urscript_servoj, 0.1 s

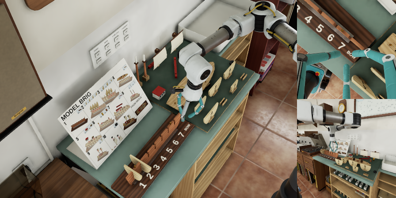R joints 85 53 -93 108 -101 77 -29, 495 -177 964, 14 4 -99, -9 -99 -5, 30, tips 0 -21 199, 19 11 200, -18 11 199. Torso joints 439. Base. Camera 291 669 2112, 26 -59 -76, -94 -34 -6
servoj([1.4839, 0.9329, -1.6311, 1.8843, -1.7688, 1.3470, -0.4979])
rq_move(212)
set_thumb([0.000, -0.021, 0.199])
set_index([0.019, 0.011, 0.200])
set_middle([-0.018, 0.011, 0.199])
set_torso([0.439])
set_base([0.000, 0.000, 0.0000])

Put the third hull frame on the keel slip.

servoj([1.4580, 1.1131, -1.6336, 1.9106, -1.7289, 1.3074, -0.7337])
rq_move(211)
set_thumb([0.000, -0.022, 0.199])
set_index([0.018, 0.011, 0.199])
set_base([0.000, 0.000, -0.0001])
